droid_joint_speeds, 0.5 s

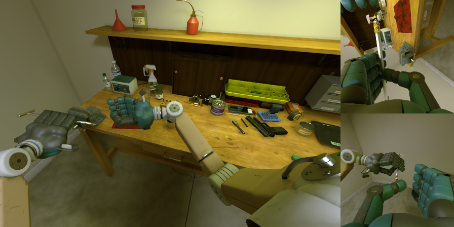R joints 21 12 91 90 -64 32, 603 -29 295, 37 93 -3, 92 -37 -14, 22, tips 0 11 166, 43 58 184, 14 58 184, -14 58 184, -43 58 184. L joints 18 7 109 22 -62 -27, 675 152 255, 84 -33 -42, -29 39 -87, 0, tips 0 -23 154, 43 -43 185, 14 -43 185, -14 -43 185, -43 -43 185. Torso joints 687. Camera 95 -40 694, 67 -36 -65, -46 -89 0

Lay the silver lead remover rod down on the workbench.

[0.25, -0.02, -0.13, -0.15, -0.20, 0.70, 0.86, 0.000, 0.000, 0.000, 0.000, 0.000, 0.000, 0.000, 0.000, 0.000, 0.000, 0.000, 0.000, 0.000, 0.000, 0.000, -0.06, 0.05, 0.03, -0.11, 0.24, -0.95, 1.00, 0.000, 0.000, 0.000, 0.000, 0.000, 0.000, 0.000, 0.000, 0.000, 0.000, 0.000, 0.000, 0.000, 0.000, 0.000, 0.000]
